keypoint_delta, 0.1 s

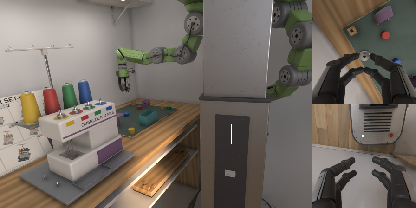R 572 586 1144, 0 100 0, -92 0 40, 40, tips 18 -28 146, 18 28 147, -18 28 147, -18 -28 147. L -243 290 1436, -1 100 -1, 48 0 -88, 23, tips 18 20 146, 18 -19 146, -18 -8 142, -18 7 142. Base. Camera 1236, -2 27 96, 100 7 0

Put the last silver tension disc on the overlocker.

R500500500504500498496500501i500500500m500500500r500500500 L501486492488500511511500489t500491497i500514496m500500500r500499500 B500500500
